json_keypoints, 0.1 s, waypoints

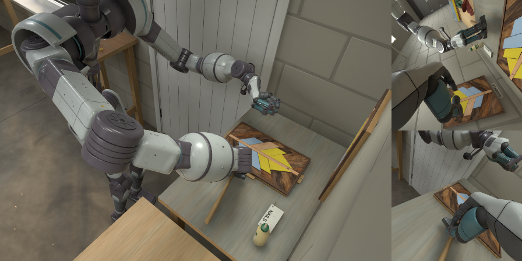R 660 -39 928, -2 1 -100, -4 100 1, 14, tips 37 38 153, 33 74 154, 8 72 153. L 743 186 1118, 99 -10 -12, 8 99 -14, 6, tips 24 -39 133, 26 -77 135, 9 -54 92. Base. Camera 787 -750 1897, -27 63 -73, 90 43 3
{"right": {"points": [662.0, -40.3, 1047.9, 660.8, -56.3, 927.8, 659.4, -22.1, 928.1], "thumb": [37.4, 38.2, 153.4], "index": [32.7, 73.9, 154.5], "middle": [8.3, 71.8, 153.4]}, "left": {"points": [624.2, 197.4, 1133.0, 743.8, 198.4, 1116.6, 741.7, 172.9, 1120.3], "thumb": [24.1, -39.4, 133.1], "index": [26.5, -77.0, 135.1], "middle": [8.9, -54.3, 92.5]}, "base": [0.0, 0.0, 0.000]}

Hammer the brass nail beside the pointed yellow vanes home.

{"right": {"points": [662.5, -40.3, 1009.9, 660.5, -50.5, 889.9, 659.7, -29.5, 890.0], "thumb": [34.9, 72.7, 139.9], "index": [31.1, 56.4, 147.6], "middle": [8.3, 62.8, 149.4]}, "left": {"points": [624.3, 197.2, 1132.9, 743.9, 198.6, 1116.3, 741.8, 172.2, 1120.2], "thumb": [24.6, -39.0, 133.1], "index": [26.5, -76.9, 135.0], "middle": [8.9, -54.4, 91.7]}, "base": [0.3, 0.1, 0.000]}
